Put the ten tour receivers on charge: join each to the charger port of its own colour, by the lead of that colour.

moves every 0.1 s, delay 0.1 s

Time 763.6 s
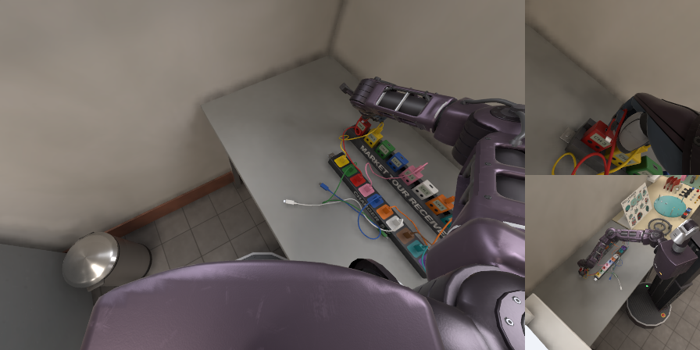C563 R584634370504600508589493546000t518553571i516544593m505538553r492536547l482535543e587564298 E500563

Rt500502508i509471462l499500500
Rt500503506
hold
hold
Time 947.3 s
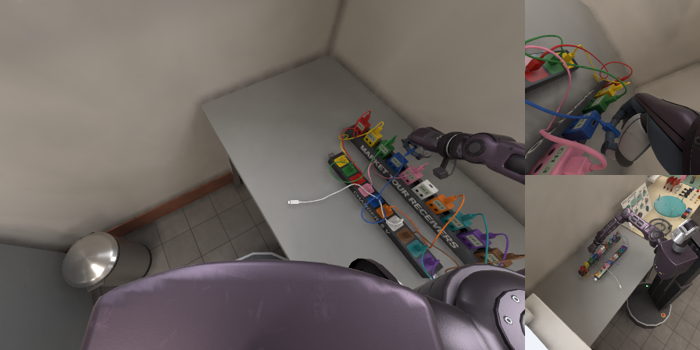C563 R609632338520596517450495586001t514527590i516543592m505537553r491536547l482535542e613554256 E500563

hold
R498499500
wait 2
R497503500t500507497i502493495
R496506499t500506498i501494496
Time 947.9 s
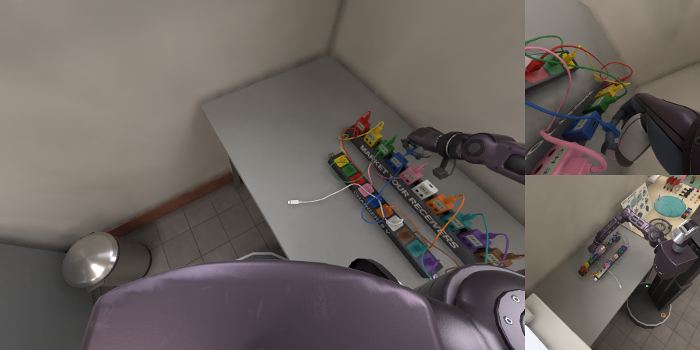C563 R609632338520596517450495586001t514527590i516543592m505537553r491536547l482535542e613554256 E500563

R497507499t500505498
R498506499t500504498
R499505500i501495496l500500501
R499504500i501495497m500500501
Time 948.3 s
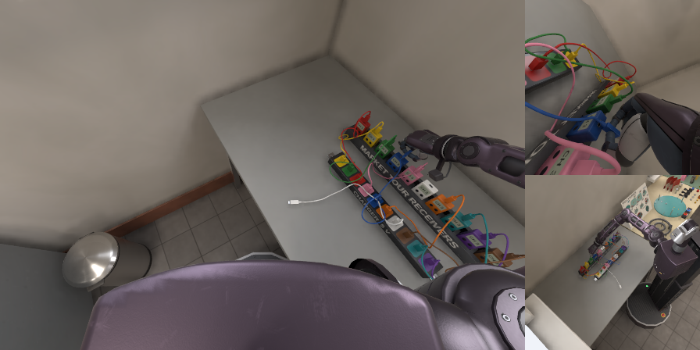C563 R608635338520596517450495586001t514527590i516543592m505537553r491536547l482535542e613555257 E500563

R498504500r500500501
R497505499t501503499l501499501
R496504499m500500501r500499501
R496503498i501495497
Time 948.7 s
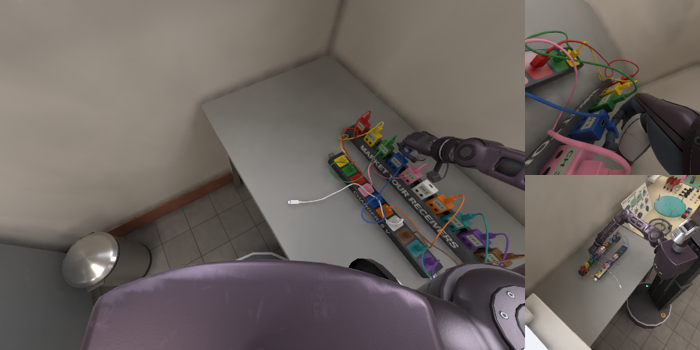C563 R608637338520596517450495586001t514527590i516543592m505537554r492536548l482535544e613556258 E500563

R496502498m500500501l500500501
Rm500500501
R497502499
R496502499r500500501
